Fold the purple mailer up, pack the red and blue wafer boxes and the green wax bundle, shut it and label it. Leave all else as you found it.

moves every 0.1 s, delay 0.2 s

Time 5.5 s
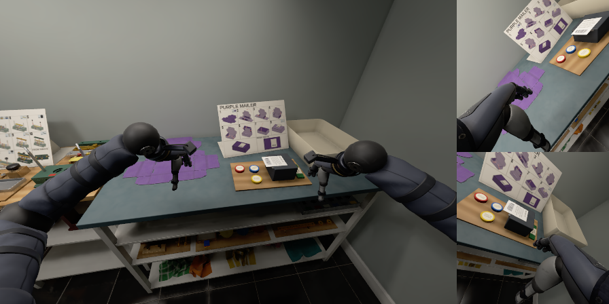C534 R573599347500600500517500599096t515488623i521606624m504606625r487607622l472604602e622576266 L458591352500600500483500401096t515512623i521394624m504394625r488393622l472396602e386578300 E509534

hold
R500498500 L500498500
R500492500e500492500 L500492500e500492500
R500484500e500484500 L500484500e500484500
R500477500e500479500 L500477499e500479500
R500473499e500477501 L500473499e501477502
R500476499e500478501 L500476500e501478501
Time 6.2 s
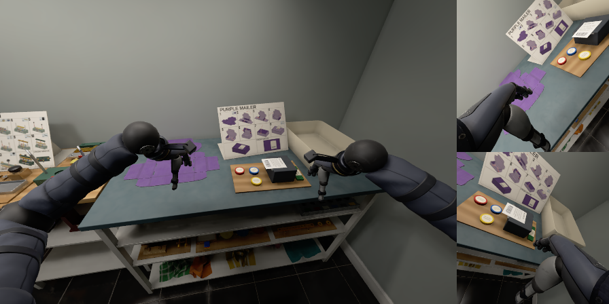C534 R573598347500600500517500599096t515488623i521606624m504606625r487607622l472604602e622575266 L457590352500600500483500401096t515512623i521394624m504394625r488393622l472396602e387578300 E509534

R500479500e500479500 L500479500e500479500
R500479500e500478500 L500479500e500479500
R500479500e500479500 L500480500e500479500
R500480500e500480500 L500480500e500480500
R500480500e500480500 L500480500e500480500
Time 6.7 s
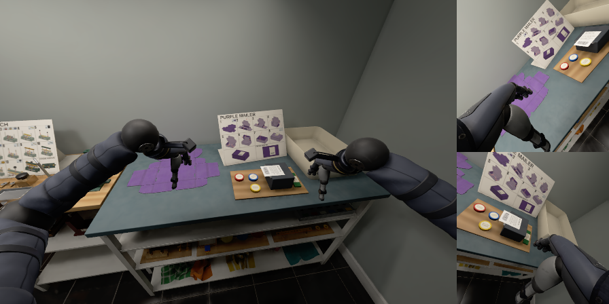C534 R573597347500600500517500599096t515488623i521606624m504606625r487607622l472604602e622576266 L458589352500600500483500401096t515512623i521394624m504394625r488393622l472396602e387579300 E509534

R500481500e500480499 L500481500e499480499
R500486500e501482498 L500486500e498481497
R500493500 L500493500
hold
hold
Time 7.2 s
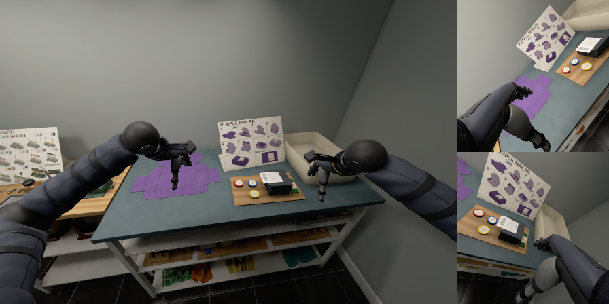C534 R573599347500600500517500599096t515488623i521606624m504606625r487607622l472604602e622576266 L458591352500600500483500401096t515512623i521394624m504394625r488393622l472396602e386578300 E509534

L500499500
hold
R500499499
B500500503
B500500510
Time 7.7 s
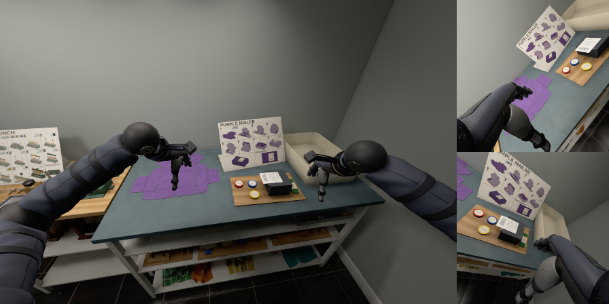C534 R573599347500600500517500599096t515488623i521606624m504606625r487607622l472604602e622576266 L458591352500600500483500401096t515512623i521394624m504394625r488393622l472396602e386578300 E509534

B500500519
B500500528
L498500500 B500500536
R498500500 B500500544
B500500551
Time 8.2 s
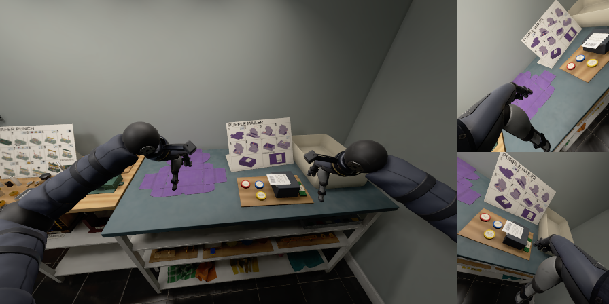C534 R573599347500600500517500599096t515488623i521606624m504606625r487607622l472604602e622576264 L457591352500600500483500401096t515512623i521394624m504394625r488393622l472396602e387578301 E509534

R499500501 L499500500 B500500558
B500500563
R499499500 B500500568
L499500499 B500500573
R499499499 B500500577
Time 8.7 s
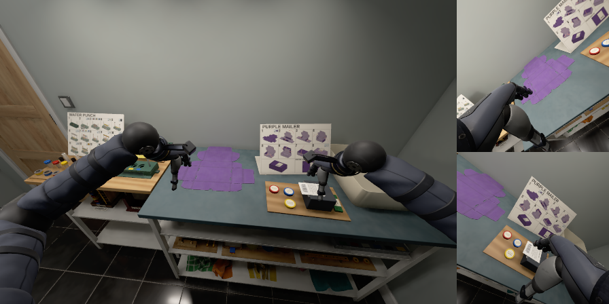C534 R573599347500600500517500599096t515488623i521606624m504606625r487607622l472604602e622576263 L457591352500600500483500401096t515512623i521394624m504394625r488393622l472396602e388578302 E509534

L499499499 B500500580
B500500582
B500500583
B500500583
B500500583
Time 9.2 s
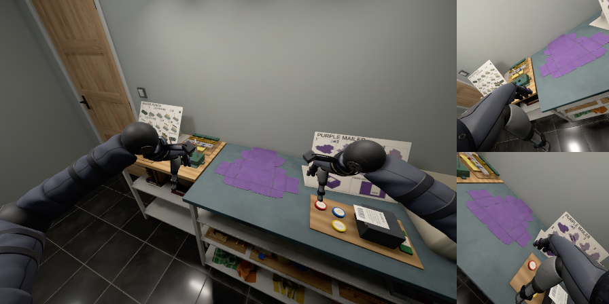C534 R572599347500600500517500599096t515488623i521606624m504606625r487607622l472604602e623576262 L457591351500600500483500401096t515512623i521394624m504394625r488393622l472396602e389578302 E509534

B500500582
B500500579
B500500575
B500500571
B500500566
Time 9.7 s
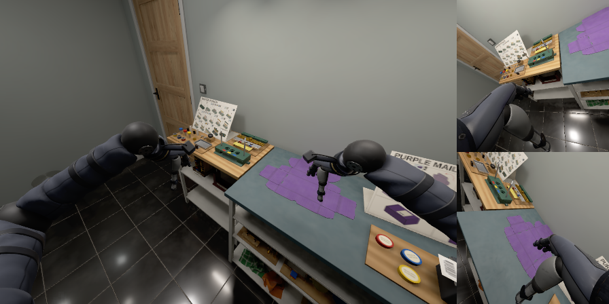C534 R572599347500600500517500599096t515488623i521606624m504606625r487607622l472604602e623576263 L457591351500600500483500401096t515512623i521394624m504394625r488393622l472396602e388578302 E509534

B500500560
B500500554
L501500500 B500500547
B500500539
R501500499 B500500531
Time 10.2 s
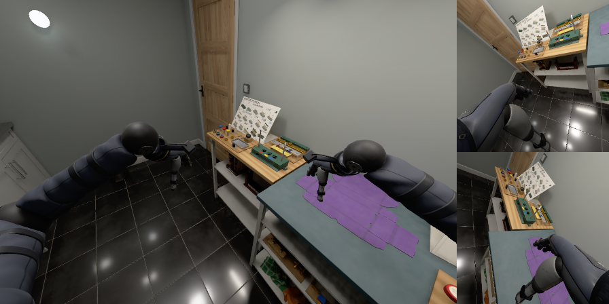C534 R573599347500600500517500599096t515488623i521606624m504606625r487607622l472604602e622576264 L457591352500600500483500401096t515512623i521394624m504394625r488393622l472396602e388578301 E509534

R502500499 B500500523
L502500500 B500500515
R502500499
B506500501
R501500500 B518500500
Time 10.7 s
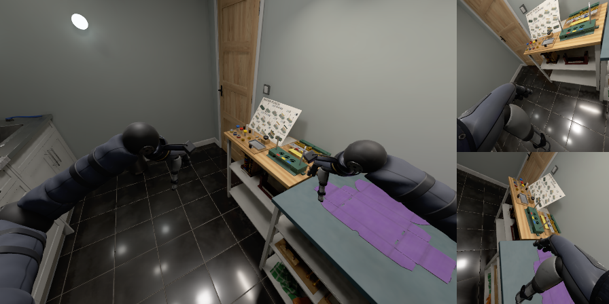C534 R573599347500600500517500599096t515488623i521606624m504606625r487607622l472604602e622576266 L457591352500600500483500401096t515512623i521394624m504394625r488393622l472396602e387578300 E509534

L501500502 B533500500
B545500500
B554500500
B559500500
B561500500
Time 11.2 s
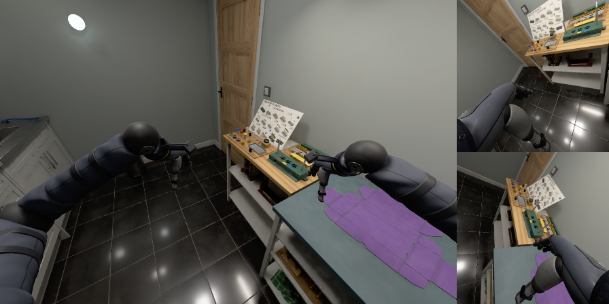C534 R573599347500600500517500599096t515488623i521606624m504606625r487607622l472604602e622576266 L458591352500600500483500401096t515512623i521394624m504394625r488393622l472396602e386578300 E509534

B559500500
B554500500
B546500500
B534500500
B521500500
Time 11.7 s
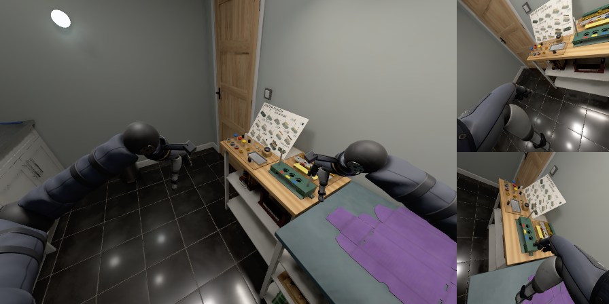C534 R573599346500600500517500599096t515488623i521606624m504606625r487607622l472604602e621575265 L457591351500600499483499401096t515512623i521394624m504394625r488393622l472396602e386578299 E509534

B508500499
B500500493
B498500484
B500500472
L503501502 B500500462
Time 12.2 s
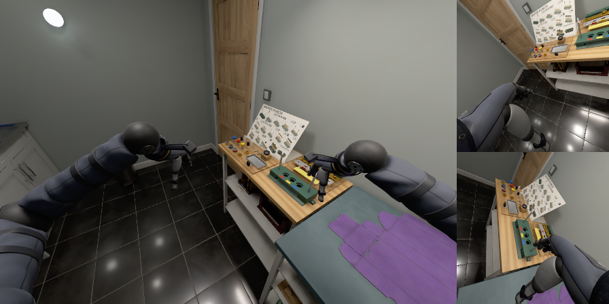C534 R573598347500600500517500599096t515488623i521606624m504606625r487607622l472604602e622576267 L458590352500600500483500401096t515512623i521394624m504394625r488393622l472396602e387578300 E509534

R503502502 B500500452
B500500444
B500500437
B500500431
R501500499 L501500500 B500500427
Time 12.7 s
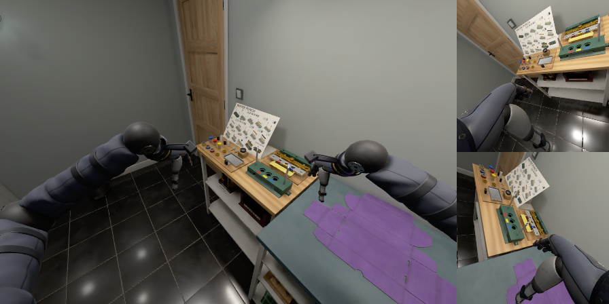C534 R573599346500600500517500599096t515488623i521606624m504606625r487607622l472604602e621575269 L458591352500600500483500401096t515512623i521394624m504394625r488393622l472396602e385578297 E509534

B500500423
B500500421
B500500419
B500500420
B500500422
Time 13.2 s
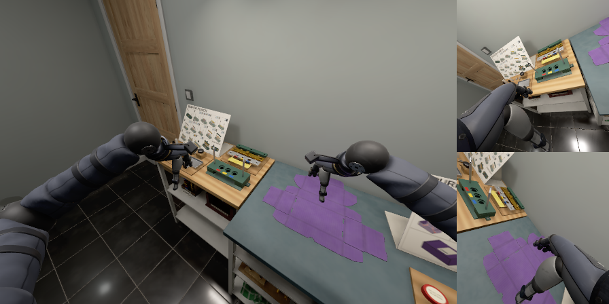C534 R574599346500600500517500599096t515488623i521606624m504606625r487607622l472604602e620575269 L458591352500600500483500401096t515512623i521394624m504394625r488393622l472396602e384578296 E509534

B500500426
B500500431
B500500438
B500500445
R499499500 B500500453
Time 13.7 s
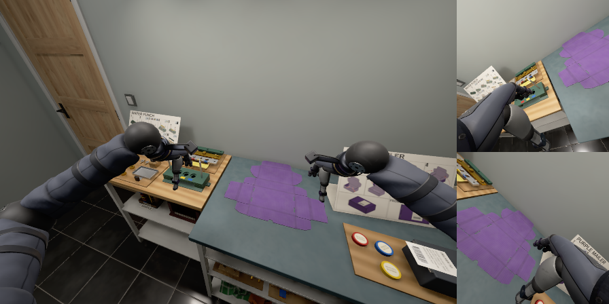C534 R573599346500600500517500599096t515488623i521606624m504606625r487607622l472604602e622575265 L458591352500600500483500401096t515512623i521394624m504394625r488393622l472396602e387578300 E509534

R498499500 L498500499 B500500462
B500500473
R498500500 L498500500 B500500483
R498500501 L498500500
hold
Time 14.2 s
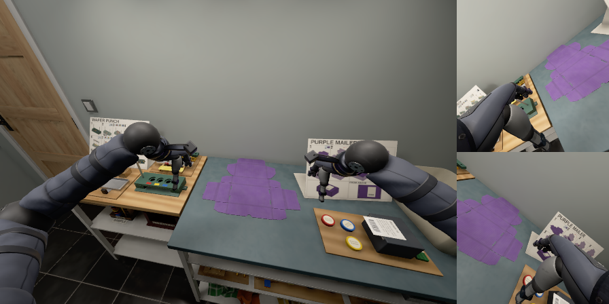C534 R573599346500600500517500599096t515488623i521606624m504606625r487607622l472604602e621575267 L458591352500600500483500401096t515512623i521394624m504394625r488393622l472396602e386578299 E509534

hold
hold
hold
hold
E496509
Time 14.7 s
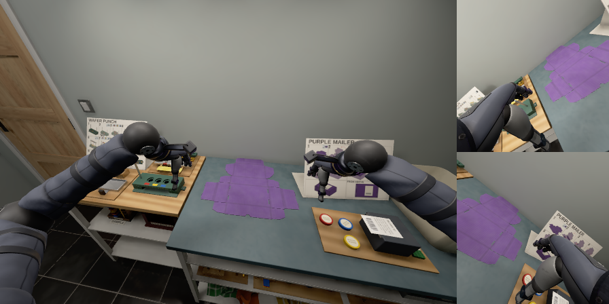C534 R573599347500600500517500599096t515488623i521606624m504606625r487607622l472604602e622576266 L458591352500600500483500401096t515512623i521394624m504394625r488393622l472396602e386578300 E509534

E487532
E475561
E467581
E467581
E476559
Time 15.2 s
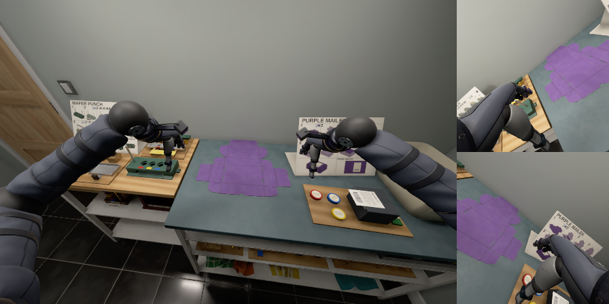C545 R563594355500600500508500600096t515488623i521606624m504606625r487607622l472604602e618571278 L447587350500600500492500400096t515512623i521394624m504394625r488393622l472396602e381574292 E505545

hold
hold
hold
hold
hold
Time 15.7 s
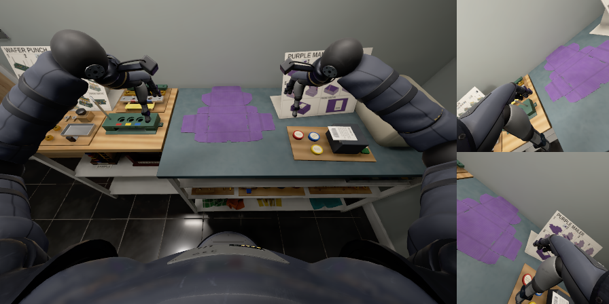C557 R552591363500600500500500600096t515488623i521606624m504606625r487607622l472604602e613567292 L437583348500600500500500400096t515512623i521394624m504394625r488393622l472396602e376570284 E500557

hold
hold
B504500500
B510500500
B513500500
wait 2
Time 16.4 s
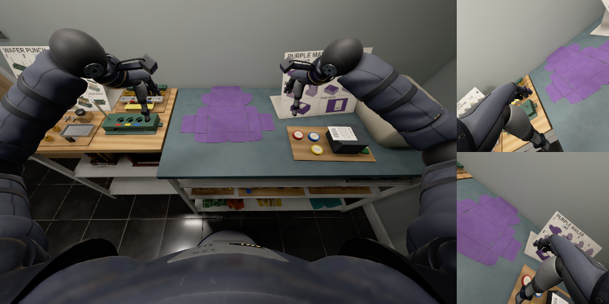C557 R552590363500600500500500600096t515488623i521606624m504606625r487607622l472604602e613567292 L437583348500600500500500400096t515512623i521394624m504394625r488393622l472396602e376570285 E500557

hold
hold
Lt507496501i500497499m500499500
Lt537473501i501491496m500491499r500496499
Lt558443487i503475486m500478495r498487495l497496497
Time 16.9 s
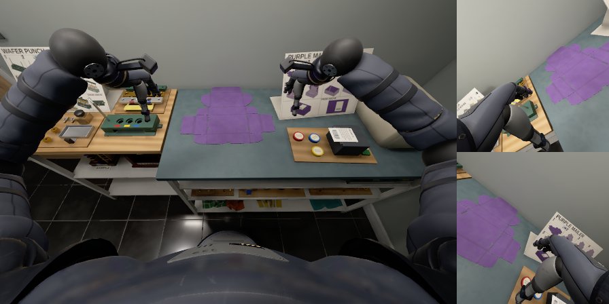C557 R552590363500600500500500600096t515488623i521606624m504606625r487607622l472604602e613567293 L437582348500600500500500400096t517511623i521394624m504394625r488393622l472396602e376570285 E500557

Lt550418467i505470479m500461483r496472485l494491493
Lt510413453i505472478m500465479r496469480l490484486
Lt485439464i503484485r497479484l491484485
L500500500m500491491r498489489l494489489
Lt488488493i500497496l497495494
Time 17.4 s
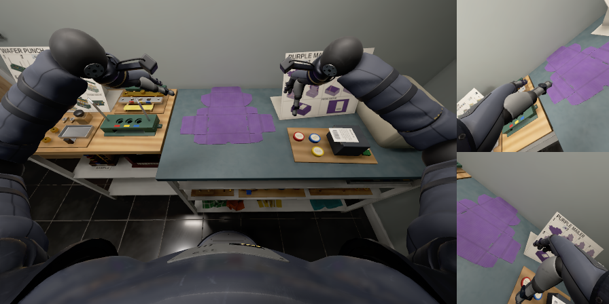C557 R552591363500600500500500600096t515488623i521606624m504606625r487607622l472604602e613567292 L437583348500600500500500400045t575417587i526362603m504352608r484362605l465386595e376570285 E500557

Lt492495497l498497496
Rt507504501i500503499m500501500 Lt495497499l499497496
Rt537527501i501509496m500509499r500504499 Li500500499l499498497
Rt558557487i503525486m500522495r499513495l497504497 Lt494498500l500498497
Rt550582467i505530479m500539482r496528485l494509493 Lt498499500i500499499
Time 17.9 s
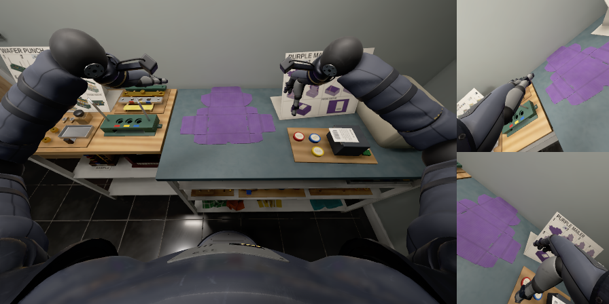C557 R552591363500600500500500600096t520491624i521607624m504607625r487607622l472604602e613567292 L437583348500600500500500400029t557397574i526359601m504347602r482355597l460378587e376570284 E500557

Rt510587453i505528478m500535479r496531480l490516486 Lt501500500i501496495
Rt485561464i503516485l491516485 Ll499498497
Rm501509492r498511489l494511489
Rt488512493i500503496l497505494
Rt492505497l498503496
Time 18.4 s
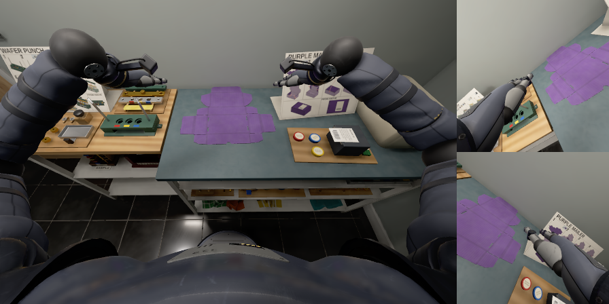C557 R552591363500600500500500600034t563599577i527642599m504652603r483643600l462620589e613567292 L437583348500600500500500400028t555396574i527359601m504347602r482355597l460379587e376570284 E500557

R499501500t495503499l499503496 Li500497496
R496503499499500502500i500500499l499503497
R491506498498501506500t494503500
R485509497496502511500t498501500i500501499l500502498e499502500
R478513495494503515500i501504495l500500499e500500500
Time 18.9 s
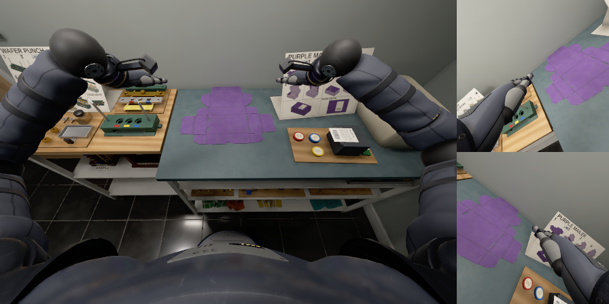C557 R550591362498600499500501600028t556604575i526640601m505653602r482645597l460623585e613568292 L437583348500600500500500400028t556396574i526359601m504347602r482355597l460379588e376570284 E500557

R473515493492504518500t502499500l500499501e499503500
R467517491489506522500e498507500
R462517488486509526500e498508499
R459516487483511530500l500499500e497510499
R458513486479514532500e498509499
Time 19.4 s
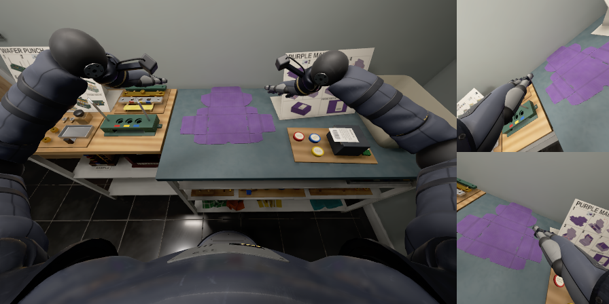C557 R535599358465592486505517598028t555604574i527641601m505653602r482645597l460621588e613570292 L437583348500600500500500400028t556396574i526359601m504347602r482355597l460379588e376570284 E500557

R457510486475517534500l500502497e498509499
R459505488471521536500e497510498
R462503492466524537500l499504495e497512497
R467502497461527537500e497512497
R474500504457530537500e497513497
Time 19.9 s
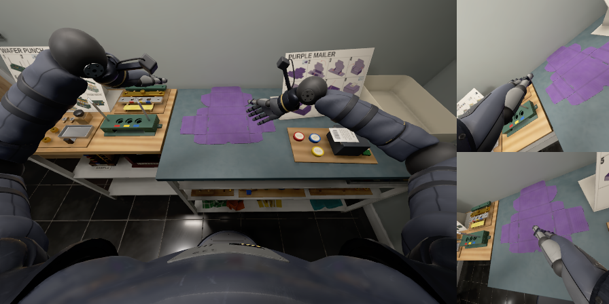C557 R508602351409534476507570571028t555604574i527641601m505653602r482645597l461620589e611576291 L437583348500600500500500400028t556396574i526359601m504347602r482355597l460379588e376570284 E500557

R482498512453532538500e496513497
R491497520450533539500e497512496
R501495528448534539500e497511496
R511495534448534539500e498510496
R519497536449533540500e498509496
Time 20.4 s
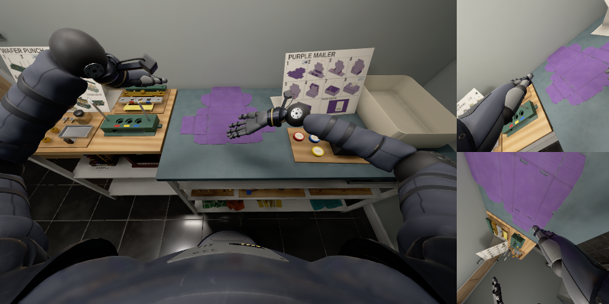C557 R499599359409471529471596504028t555604574i527641601m505653602r482645597l460620589e609582290 L437583348500600500500500400028t556396574i526359601m504347602r482355597l460379588e376570284 E500557

R525502536450531540500e499508496
R529509533451530540500
R531516528452530539500
R531524522454529538500
R530531515456528537500
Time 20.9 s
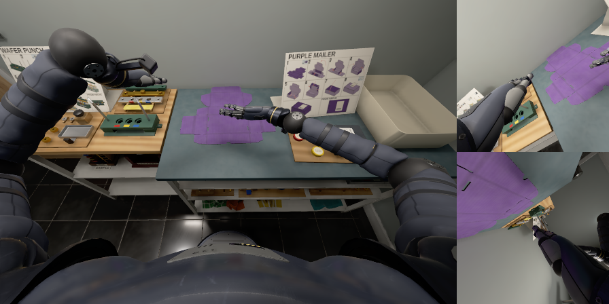C557 R514601380470487595408531475028t555604574i527641601m505653602r482645597l460620589e608586288 L437583348500600500500500400028t556396574i526359601m504347602r482355597l460379588e376570284 E500557

R527535508458527535500
R524536502461527533500e499505496
R521536497463526531500
R517535493466524528500
R514532489470522524500
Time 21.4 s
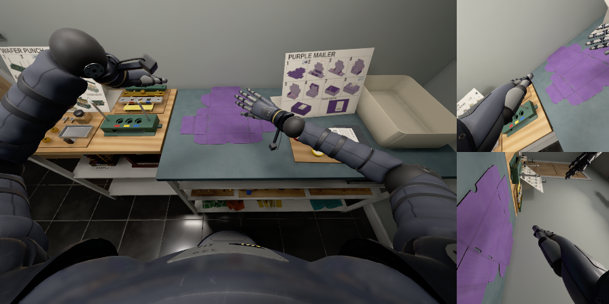C557 R531624385505563578414463536028t555604574i527641601m505653602r482645597l460620589e607590285 L437583348500600500500500400028t556396574i526359601m504347602r482355597l460379588e376570284 E500557

R510529487473521521500e500503498
R508524487476519518500
R506520487479516515500
R504517488483513512500
R502513490487510509500
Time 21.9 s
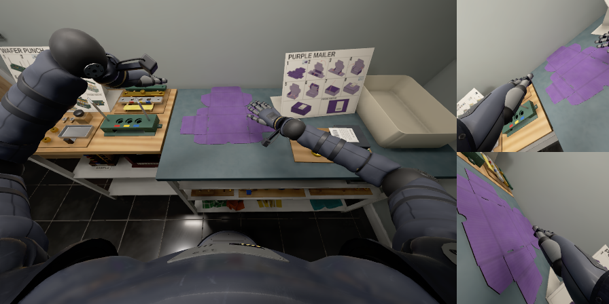C557 R536640377496593537451466580028t555604574i527641601m505653602r482645597l460620589e607592284 L437583348500600500500500400028t556396574i526359601m504347602r482355597l460379588e376570284 E500557

R501509493491507506500
R501504496495504503500e500498501
Re501497502
R500500500
R500500500500500500500
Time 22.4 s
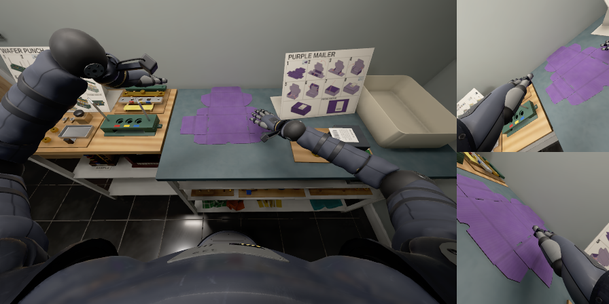C557 R537644373490597524465474590028t555604574i527641601m505653602r482645597l460620589e607593283 L437583348500600500500500400028t556396574i526359601m504347602r482355597l460379588e376570284 E500557

hold
L501502500
L505519506502503500500
L510538512505506499500
L513549515506507499500
L513550516506507499500
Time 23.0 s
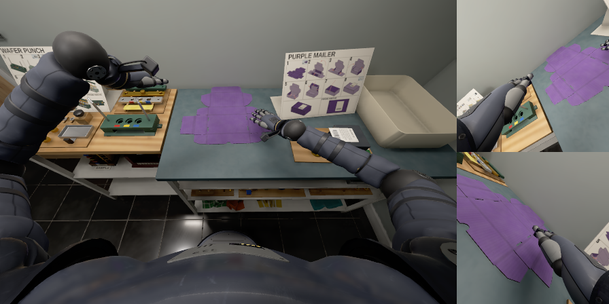C557 R537644373490597524465474590028t555604574i527641601m505653602r482645597l460620589e607593284 L438586349500600501499501400028t556396574i526359601m504347602r482355597l460379588e376572284 E500557

L513550516506507499500
L514550515506507499500
L514550515507507499500
L513550515507507499500e508520494
L513550515506507499500e510519495
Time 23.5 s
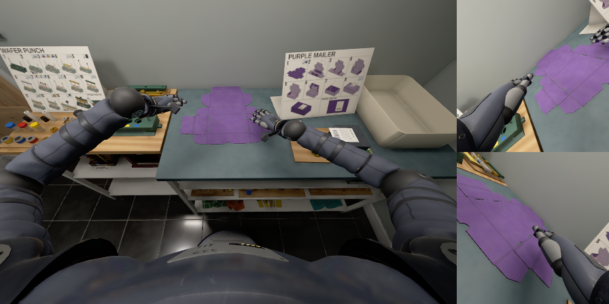C557 R537644373490597524465474590028t555604574i527641601m505653602r482645597l460620589e607593284 L446615359503599512484512402028t556396574i526359601m504347602r482355597l460379588e379587278 E500557

L513550516506507499500e513521496
L514551516507507499500e515522497
L513548515507507499500e516522498
L508531510504505499500
hold
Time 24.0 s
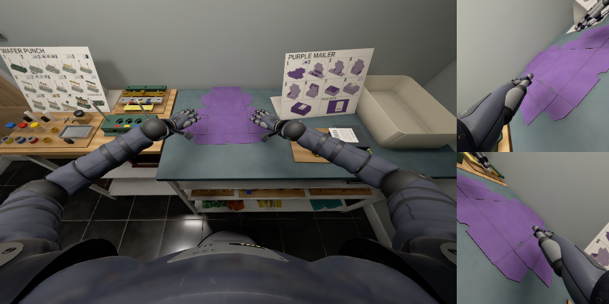C557 R537644373490597524465474590028t555604574i527641601m505653602r482645597l460620589e607593283 L453639367506597521473522406028t556396574i526359600m504347602r482355597l460379588e385596277 E500557

L500501500l500498497
hold
R500502499 L500501500
R500514500 L500511501
R500528500 L501523502
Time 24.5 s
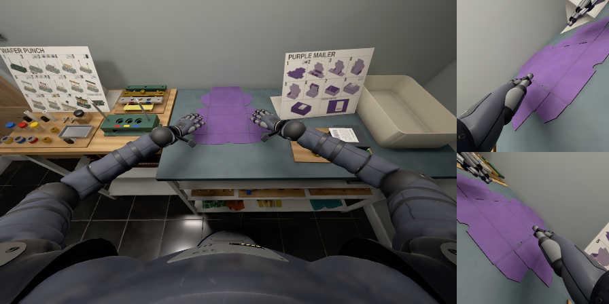C557 R537644373490597524465474590028t555604574i527641601m505653602r482645597l460620589e607593284 L455647369508597525469526409028t556396574i526359600m504347602r482355597l461379588e388599277 E500557

R500535499 L500528502
R500533499 L500526502
R500527499 L500523501501499500500
R500521498 L501518499
R500512489m500501499 L500511489
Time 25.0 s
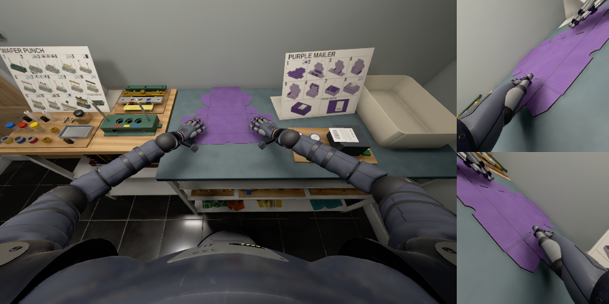C557 R537657373490597524465474590028t555604574i527641601m505653602r482645597l460620589e603599282 L455658370508597524469526408028t556396574i526359600m504347602r482355597l461379588e391603276 E500557

R500509477499501499500i500501498m500500499 L499508479499500500500m501501502
R501506471i500497503 L499506473i501500499m501502503
R500505469i501496503m500498502e511501483 L499505470498501501500m501502503
R501505468i501499500m500497504l500503496 L500504470i501504503m501502502r501502502
R500505469i501496503m500497503r501498503l500502497 L500504471i502501500r501502503e489498484
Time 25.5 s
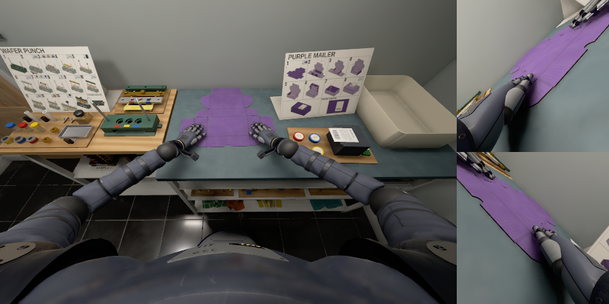C557 R537662365490596526466472590031t555604574i526644596m504656598r482646596l460621588e605603273 L455662362509596527470529409031t556396574i526356596m504344599r482354596l461379588e390607267 E500557

R500505469i502499499m500496505 L500505471i502504503m501504504
R500505469i502496503l500499501 L499506470i502500498m501503503
R500506469497501499500i503499498l499502497 L499506470497501501500i502500498m501504504
R500506469i503500498m500495506 L499506470i502499496m501502502r500502502
R501505469i502499498m500495506r500498502l499503495 L500506470i502499496m501504503
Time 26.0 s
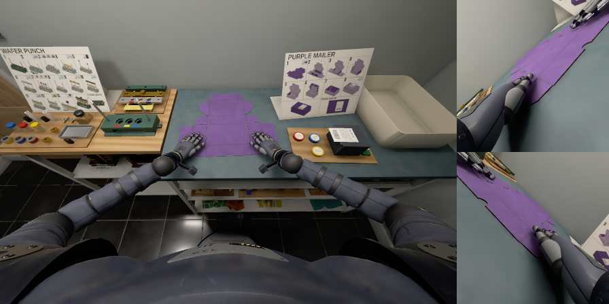C557 R537662350490596527466471590031t555604574i526644597m504655600r483646597l461620589e610605263 L455662348510596528469529409030t556396574i527357597m504345601r483355597l461379588e385607257 E500557

R501505470i501498500m501494507l499503496 L500506470i501500497m501503502
R501505470i500499499r500497503l500503495 L499505470i499500500m501505503r500502502
R500504469m501493508r500496504l500499500e508496485 L499505470i498501503m501503501
R500504469i499500500e508495486 L499505471497501501500m501503501
R500505470i499500503m501492509r500496505e507496485 L499504471i499501502m501505504
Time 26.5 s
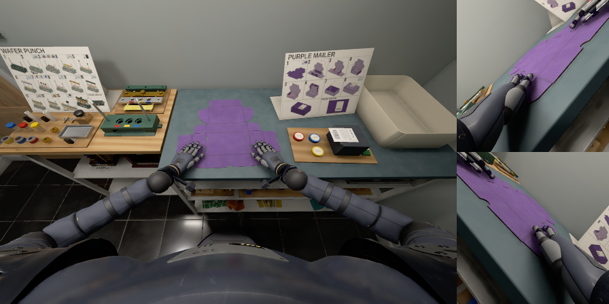C557 R537662336490596527467472590031t555604574i528643594m504656599r482646596l460621587e613605254 L455662334510596528469529410031t556396574i528356594m504344599r482354596l461379588e382607248 E500557

R500505469497501499500i499501502m502492509l499504495e505497484 L500504471m501504504r501504504
R501505469i499499504m502491509 L500504471m501504505
R501505469i499499503m502491510r501496505l499504495 L500504471i500502503r501504505l499498497e493492486
R501505469m502490510l500499500 L500504470m500504506
R501505469i500499501l500499500 L499505471497501501500i500503504m500505506
